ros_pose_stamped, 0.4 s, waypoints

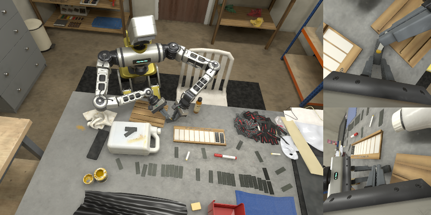R 414 103 764, 60 52 -60, 7 -79 -61, 1. L 412 161 731, 3 -34 -94, -100 -9 1, 23. Base. Camera 1090 -157 1848, -56 18 -81, 25 97 4
right_pose: {position: {x: 0.4143, y: 0.1029, z: 0.7637}, orientation: {x: -0.893, y: 0.071, z: -0.310, w: 0.319}}
right_gripper: {position: 0.0014}
left_pose: {position: {x: 0.4122, y: 0.1613, z: 0.7310}, orientation: {x: 0.728, y: -0.663, z: 0.127, w: 0.119}}
left_gripper: {position: 0.0227}
base: {forward: 0.0000, left: 0.0000, turn_left: 0.000}

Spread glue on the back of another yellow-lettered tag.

right_pose: {position: {x: 0.4118, y: 0.1334, z: 0.7598}, orientation: {x: -0.895, y: 0.069, z: -0.305, w: 0.318}}
right_gripper: {position: 0.0002}
left_pose: {position: {x: 0.4123, y: 0.1614, z: 0.7301}, orientation: {x: 0.728, y: -0.663, z: 0.126, w: 0.120}}
left_gripper: {position: 0.0000}
base: {forward: -0.0001, left: 0.0001, turn_left: 0.000}
